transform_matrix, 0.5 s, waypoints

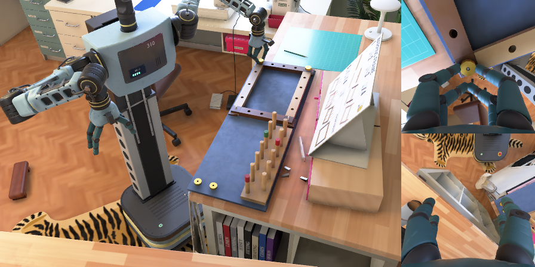R 401 -299 1218, 0 0 -100, 0 100 0, 112, tips 19 -66 131, 19 66 131, -19 66 131, -19 -66 131. L 131 584 967, 0 0 -100, 11 -99 0, 20, tips 18 18 130, 19 -19 130, -19 -5 127, -19 5 126. Base. Camera 1314 -574 2049, -61 40 -69, 62 78 -9
right matrix: -1.000 0.000 -0.003 0.401 0.000 1.000 -0.002 -0.299 0.003 -0.002 -1.000 1.218; gripper: 0.112; thumb: 0.019 -0.066 0.131; index: 0.019 0.066 0.131; middle: -0.019 0.066 0.131; ring: -0.019 -0.066 0.131
left matrix: 0.994 0.109 0.000 0.131 0.109 -0.994 -0.003 0.584 -0.001 0.003 -1.000 0.967; gripper: 0.020; thumb: 0.018 0.018 0.130; index: 0.019 -0.019 0.130; middle: -0.019 -0.005 0.127; ring: -0.019 0.005 0.126
base: 0.000 0.000 0.000

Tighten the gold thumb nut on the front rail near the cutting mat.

right matrix: -1.000 0.000 -0.003 0.401 0.000 1.000 0.000 -0.300 0.003 0.000 -1.000 1.218
left matrix: 0.996 -0.093 0.004 0.132 -0.093 -0.996 -0.003 0.588 0.004 0.002 -1.000 0.968; gripper: 0.005; thumb: 0.018 -0.009 0.117; index: 0.019 0.021 0.104; middle: -0.019 0.023 0.107; ring: -0.019 -0.022 0.107
